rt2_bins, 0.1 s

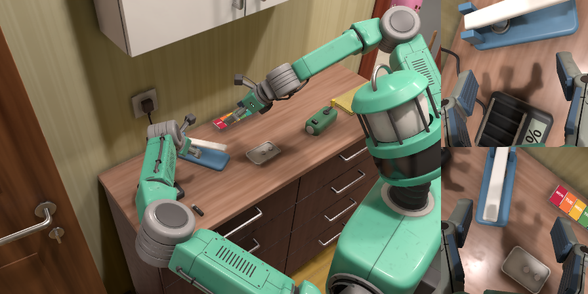R 601 -153 204, 65 14 -74, 21 -98 0, 80. L 671 4 125, 27 -55 -79, -95 -29 -11, 80. Base. Camera -24 661 1023, 47 -56 -68, -78 -63 -2

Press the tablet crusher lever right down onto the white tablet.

1 128 128 128 128 128 128 79 128 128 128 128 128 128 79 128 128 128
